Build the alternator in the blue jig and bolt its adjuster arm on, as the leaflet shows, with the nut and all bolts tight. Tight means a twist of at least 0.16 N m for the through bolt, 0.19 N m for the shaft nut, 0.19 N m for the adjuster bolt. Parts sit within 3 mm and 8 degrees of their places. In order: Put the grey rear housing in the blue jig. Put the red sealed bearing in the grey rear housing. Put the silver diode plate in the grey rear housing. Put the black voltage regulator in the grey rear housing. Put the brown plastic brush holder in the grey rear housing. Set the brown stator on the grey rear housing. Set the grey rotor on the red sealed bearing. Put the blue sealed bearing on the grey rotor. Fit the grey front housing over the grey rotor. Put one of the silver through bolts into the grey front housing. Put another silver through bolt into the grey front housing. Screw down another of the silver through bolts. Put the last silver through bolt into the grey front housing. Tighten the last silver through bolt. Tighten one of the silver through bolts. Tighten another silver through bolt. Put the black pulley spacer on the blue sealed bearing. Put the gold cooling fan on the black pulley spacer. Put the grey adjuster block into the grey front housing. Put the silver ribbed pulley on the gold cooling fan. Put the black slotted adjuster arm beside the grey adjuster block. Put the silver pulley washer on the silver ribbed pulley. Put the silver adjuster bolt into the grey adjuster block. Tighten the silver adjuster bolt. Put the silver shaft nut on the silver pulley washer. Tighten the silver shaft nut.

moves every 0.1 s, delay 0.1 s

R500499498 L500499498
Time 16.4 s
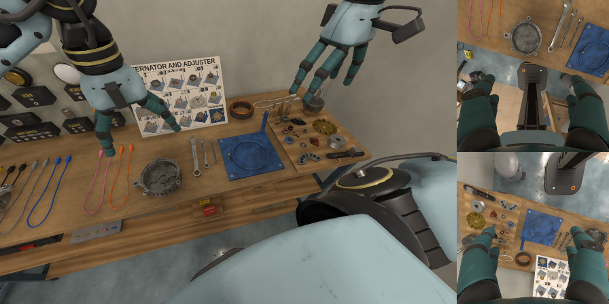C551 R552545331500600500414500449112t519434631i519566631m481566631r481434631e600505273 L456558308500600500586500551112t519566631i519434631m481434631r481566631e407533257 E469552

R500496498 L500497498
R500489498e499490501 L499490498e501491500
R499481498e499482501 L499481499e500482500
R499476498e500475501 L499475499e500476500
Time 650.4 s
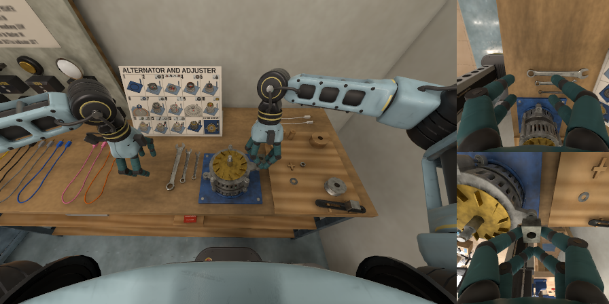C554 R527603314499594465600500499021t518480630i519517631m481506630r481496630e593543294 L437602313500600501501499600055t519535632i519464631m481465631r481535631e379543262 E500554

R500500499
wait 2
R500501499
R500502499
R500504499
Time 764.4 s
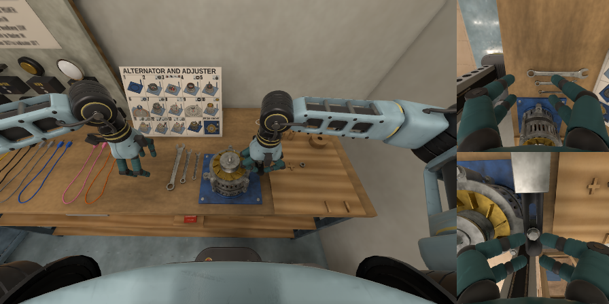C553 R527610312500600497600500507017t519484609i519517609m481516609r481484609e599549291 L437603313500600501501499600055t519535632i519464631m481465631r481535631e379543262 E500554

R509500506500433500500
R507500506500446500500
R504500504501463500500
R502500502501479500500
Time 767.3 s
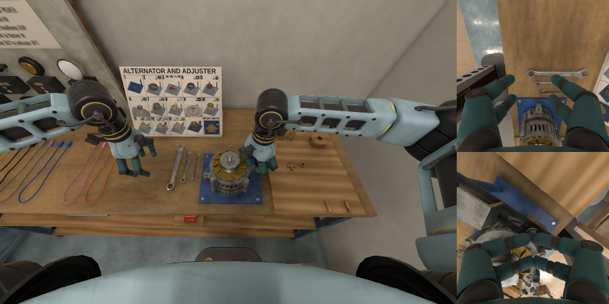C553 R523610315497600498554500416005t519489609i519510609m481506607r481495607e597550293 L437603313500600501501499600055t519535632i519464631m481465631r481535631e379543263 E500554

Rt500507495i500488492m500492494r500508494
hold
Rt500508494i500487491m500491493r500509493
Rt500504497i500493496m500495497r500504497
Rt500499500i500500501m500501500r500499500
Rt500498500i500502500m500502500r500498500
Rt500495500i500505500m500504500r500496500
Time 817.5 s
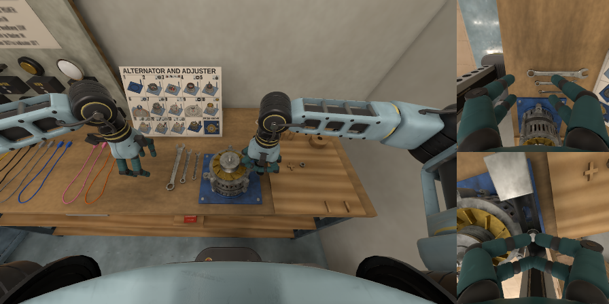C553 R525611313499600497597500474003t519491608i519510608m481505607r481495607e598551291 L437603313500600501501499600055t519535632i519464631m481465631r481535631e379543262 E500554

hold
R500501498500502500500t500514488i500479480m500482482r500518482
R499501499500504500500
R499501499500508500500
R498501499500511500500
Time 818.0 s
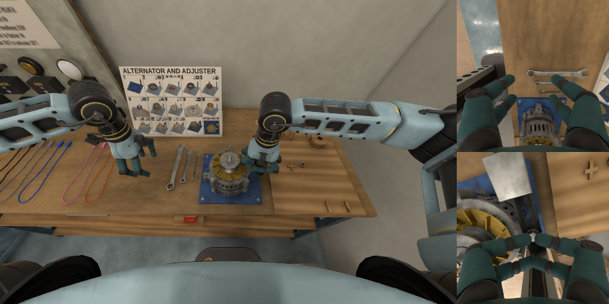C553 R525611313499600497596500472003t519491608i519510608m481504607r481495607e599551291 L437603313500600501501499600055t519535632i519464631m481465631r481535631e379543262 E500554

R498501499500511500500
R498501499500509500500
hold
hold
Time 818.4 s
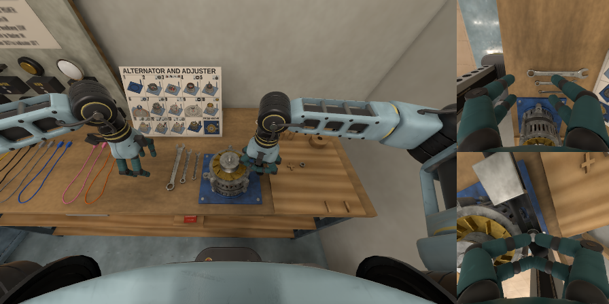C553 R525611313499600497593500462003t519491608i519510608m481504607r481495607e598551292 L436603313500600501501499600055t519535632i519464631m481465631r481535631e379543262 E500554

hold
hold
R499501499500502500500
R499501499500505500500
R498501499500508500500
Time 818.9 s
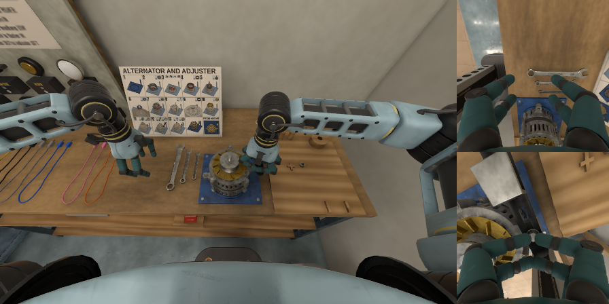C553 R524611313499600497592500461003t519491608i519510608m481504607r481495607e598551292 L436603313500600501501499600055t519535632i519464631m481465631r481535631e379543262 E500554

R498501499500511500500
R498501499499510500500
R498501499499509500500
hold
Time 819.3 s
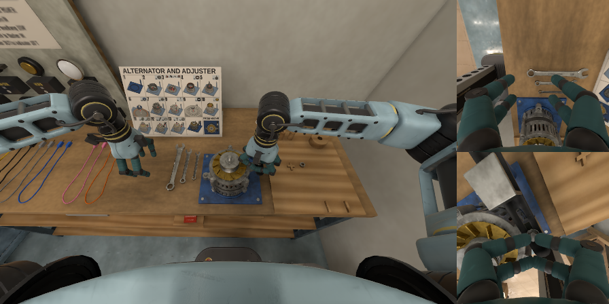C553 R524611313498600497588500452003t519491608i519510608m481504607r481495607e598551292 L436603313500600501501499600055t519535632i519464631m481465631r481535631e379543262 E500554

hold
hold
hold
R500501499500500500500t500511491i500483485m500486487r500514487
R500500498500498500500t500504497i500493496m500495496r500505496
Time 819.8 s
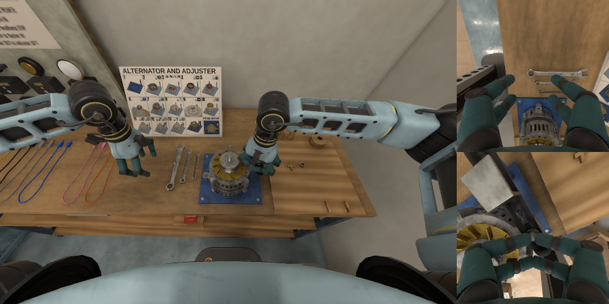C553 R524611314498600497586500449003t519491608i519510608m481504607r481495607e597551292 L436603313500600501501499600055t519535632i519464631m481465631r481535631e379543262 E500554

Rt500499500i500501500m500501500r500499500
Rt500497500i500504500m500503500r500497500
Rt500494500i500506500m500505500r500495500
R500499499t500488500i500514500m500514500r500487500
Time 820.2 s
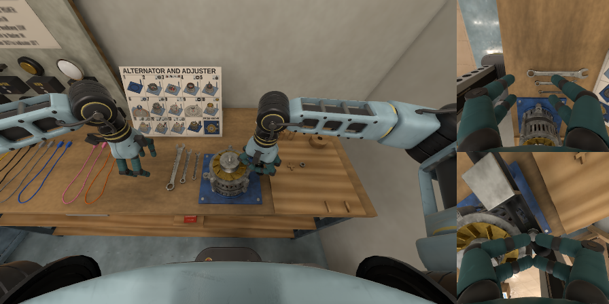C553 R524611313498600497587500451006t519489608i519512608m481507608r481493608e598551292 L437603313500600501501499600055t519535632i519464631m481465631r481535631e379543262 E500554

R500495499t500491501i500511501m500513501r500487501
R501489499t500494501i500506500m500511501
R501480499r500494501
R502475500500498500500
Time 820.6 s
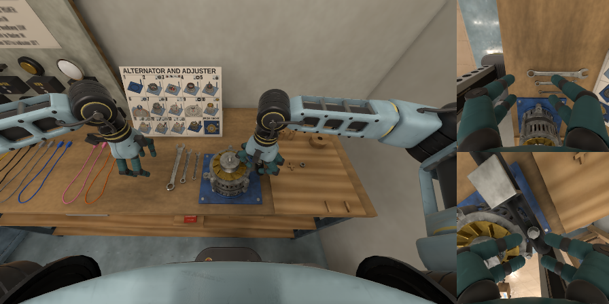C553 R524609313499600497587500451027t519479609i519522609m481520609r481480609e598550292 L437603313500600501501499600055t519535632i519464631m481465631r481535631e379543262 E500554

R508479502500492500500
R516486505500483500500e510492493
R528495510501470500500e516495488
R539500515501457500500
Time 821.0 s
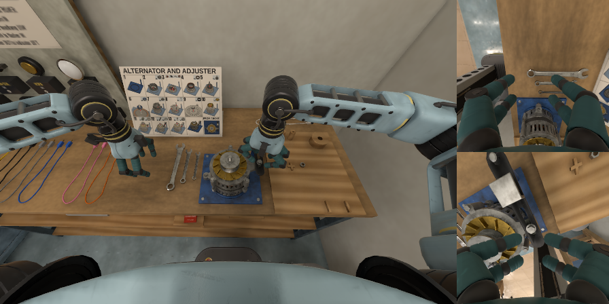C553 R527603315499600497592500461027t519479609i519522609m481521609r481479609e599548291 L437603313500600501501499600055t519535632i519464631m481465631r481535631e379543262 E500554

R547502518501448500500
R552503520500442500500
R554504520501440500500
R555504520501438500500
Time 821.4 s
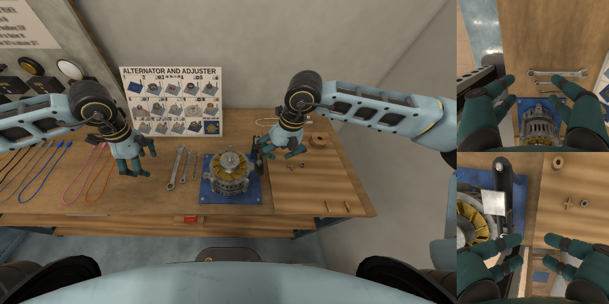C553 R542603321500600497598501518027t519479609i519522609m481521609r481479609e607548285 L437603313500600501501499600055t519535632i519464631m481465631r481535631e379543262 E500554

R555504520501438499500
R555504521501438499500
R555507521501439499500
R554513520501441500500e514502483
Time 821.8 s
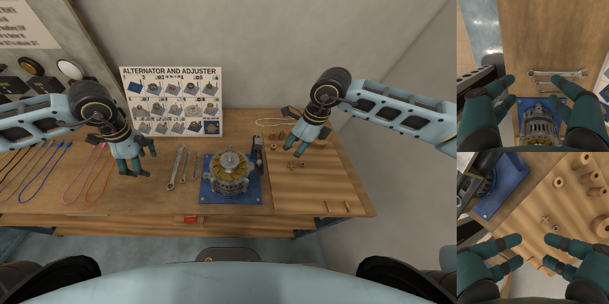C553 R560605328501600499563500577027t519479609i519522609m481521609r481479609e614549277 L436603313500600501501499600055t519535632i519464631m481465631r481535631e379543262 E500554

R550525517501448500500e510504485
R544537513501457500500
R534549508501471499500
R525556504501483499500
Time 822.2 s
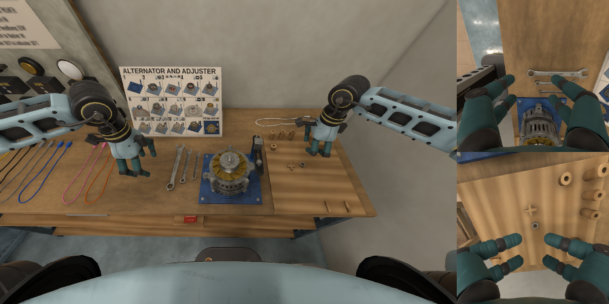C553 R576614334501600500511500599027t519479609i519522609m481521609r481479609e618551271 L436603313500600501501499600055t519535632i519464631m481465631r481535631e379543262 E500554

R518558501
R512554500
R508543499
R505530499
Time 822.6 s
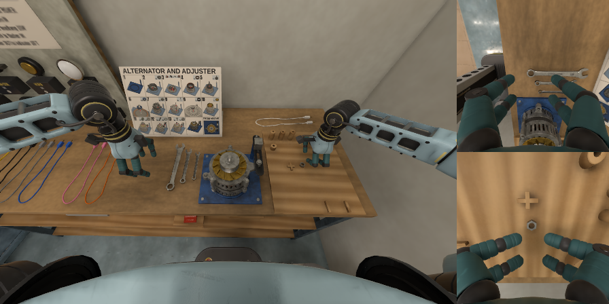C553 R582634335502600500501500600027t519479609i519522609m481521609r481479609e618557271 L436603313500600501501499600055t519535632i519464631m481465631r481535631e379543262 E500554

R502517498
hold
hold
hold
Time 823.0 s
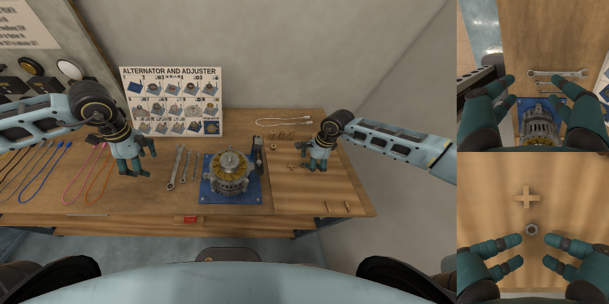C553 R583638334502600500501500600027t519479609i519522609m481521609r481479609e618558271 L436603313500600501501499600055t519535632i519464631m481465631r481535631e379543262 E500554

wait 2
R500502499
R500504499
R500508498499501500500
R500511498
